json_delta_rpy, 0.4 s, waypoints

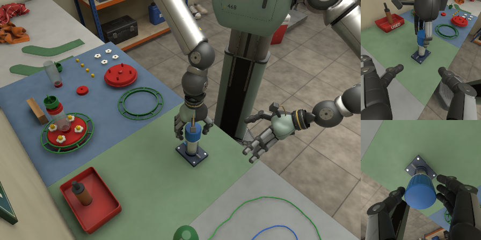R 558 -14 144, -1 1 -100, 46 -89 -1, 68, tips 0 -43 145, 23 41 146, 0 42 147, -23 42 147. L 521 167 206, 19 -80 -58, -97 -24 1, 75, tips 0 47 145, 23 -100 131, 0 -45 147, -23 -100 131. Base. Camera 1077 196 862, -58 -29 -76, -45 89 0

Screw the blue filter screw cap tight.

{"right": {"position": {"x": -0.3, "y": -0.4, "z": -0.5}, "rotation": {"roll": -0.1, "pitch": 0.2, "yaw": 7.8}, "grip": 0.50, "thumb": {"thumb_x": 0.0, "thumb_y": 3.5, "thumb_z": 0.0}, "index": {"index_x": 0.0, "index_y": -3.5, "index_z": 0.0}, "middle": {"middle_x": 0.0, "middle_y": -3.5, "middle_z": 0.0}, "ring": {"ring_x": 0.0, "ring_y": -3.5, "ring_z": 0.0}}, "left": {"position": {"x": 0.0, "y": -0.1, "z": 0.0}, "thumb": {"thumb_x": 0.0, "thumb_y": 0.2, "thumb_z": 0.0}, "index": {"index_x": 0.0, "index_y": -3.1, "index_z": -3.1}, "middle": {"middle_x": 0.0, "middle_y": -0.4, "middle_z": 0.0}, "ring": {"ring_x": 0.0, "ring_y": -3.0, "ring_z": -3.0}}, "base": {"forward": -0.5, "left": -0.5, "turn_left": 0.0}}
